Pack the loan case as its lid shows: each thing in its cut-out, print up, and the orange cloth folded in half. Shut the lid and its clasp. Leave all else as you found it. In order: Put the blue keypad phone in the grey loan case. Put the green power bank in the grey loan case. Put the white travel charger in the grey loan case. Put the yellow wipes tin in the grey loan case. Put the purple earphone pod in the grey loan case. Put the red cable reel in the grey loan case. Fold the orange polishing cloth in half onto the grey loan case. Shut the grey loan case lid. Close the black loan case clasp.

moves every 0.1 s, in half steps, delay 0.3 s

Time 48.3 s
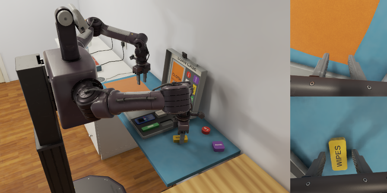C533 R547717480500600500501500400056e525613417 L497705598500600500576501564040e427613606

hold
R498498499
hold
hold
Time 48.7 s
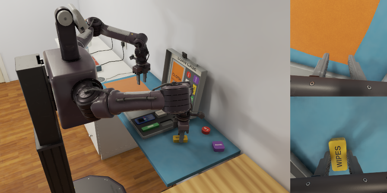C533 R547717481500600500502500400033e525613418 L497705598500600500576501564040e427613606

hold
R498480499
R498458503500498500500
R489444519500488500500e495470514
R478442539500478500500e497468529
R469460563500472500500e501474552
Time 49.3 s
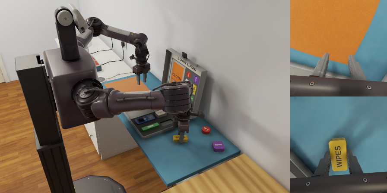C533 R547716481500600500502500400033e525613417 L497705598500600500576501564040e427613606

R460482579500468500500
R458494585500468500500
R459502584500468500500
R465516573501470498500
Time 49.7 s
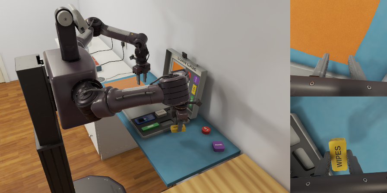C533 R543705489500600500516500401033e524606423 L497705598500600500576501564040e427613606

R469530559503474499500
R483534532502486501500
R494532508
R499518497
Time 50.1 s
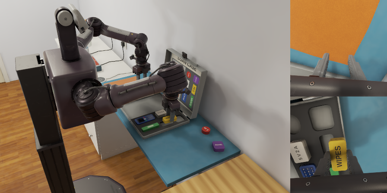C533 R534706508500600499540499408033e525606440 L497705599500600500576501564040e427613606

hold
hold
hold
hold
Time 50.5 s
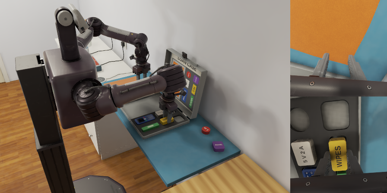C533 R532713512500600500545500411033e525610445 L497705598500600500576501564040e427613606

R499502497501498498500
R501504498
R499508497500500500500
R499510497
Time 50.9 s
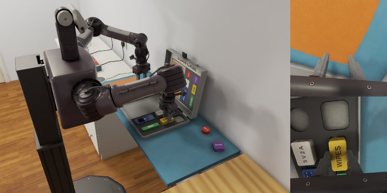C533 R532712512500600500545500411033e525610445 L497705598500600500576501564040e427613606

R499510497
R498508499
R498506499
R499504497
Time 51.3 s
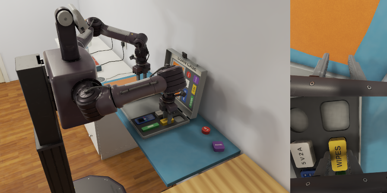C533 R532714512500600500546500411033e525611445 L497705598500600500576501564040e427613606

hold
R499500497
hold
hold
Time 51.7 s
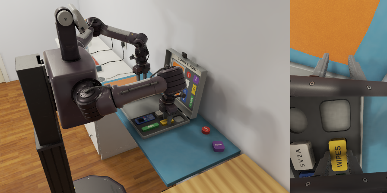C533 R532716512500600500546500411033e525612446 L497705598500600500576501564040e427613606

R499500497500500500510
hold
hold
hold
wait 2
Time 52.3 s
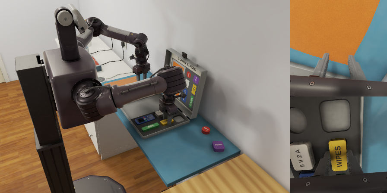C533 R532716512500600500546500411033e525612446 L497705598500600500576501564040e427613606

R498488496e498492503
R499470497e496480499
R513456487501514498531
R533454469500542500500
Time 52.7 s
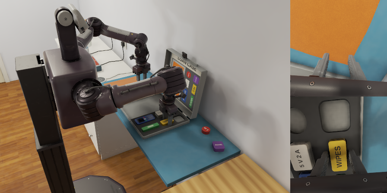C533 R532716512500600500546500411043e525612446 L497705598500600500576501564040e427613606

R554464453500562500500
R567482444500568500500
R572494441500570500500
R574498439500570500500
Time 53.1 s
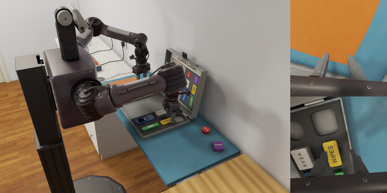C533 R538707508500600500526500403054e525608441 L497705599500600499576501564040e427613606

R572500441500570500500e502512472
R572500441500570500500
R572498441500568500500
R574498439500568500500
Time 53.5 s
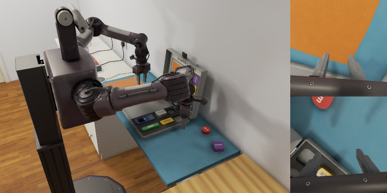C533 R554706495500600500472500404074e526611431 L497705598500600500576501564040e427613606

R574500439498570499500
R572498441498570499500
R569500443501568498500
R569504443501568498500
